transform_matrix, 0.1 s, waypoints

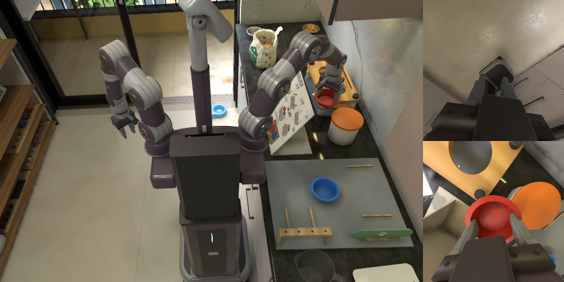R 332 -563 193, 9 -9 -99, -68 -74 1, 71. L 242 366 110, 0 0 -100, 64 -77 0, 36. Base. Camera -795 -29 1260, 64 1 -77, -3 -100 -4
right matrix: 0.732 -0.676 0.087 0.332 -0.670 -0.737 -0.088 -0.563 0.124 0.006 -0.992 0.193; gripper: 0.071
left matrix: 0.770 0.639 0.003 0.242 0.639 -0.770 0.000 0.366 0.002 0.002 -1.000 0.110; gripper: 0.036
base: 0.000 0.000 0.000

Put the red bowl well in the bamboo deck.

right matrix: 0.732 -0.676 0.088 0.331 -0.670 -0.737 -0.087 -0.563 0.124 0.005 -0.992 0.194; gripper: 0.079
left matrix: 0.770 0.639 0.003 0.242 0.639 -0.770 0.000 0.366 0.003 0.002 -1.000 0.110
base: 0.001 0.000 0.000
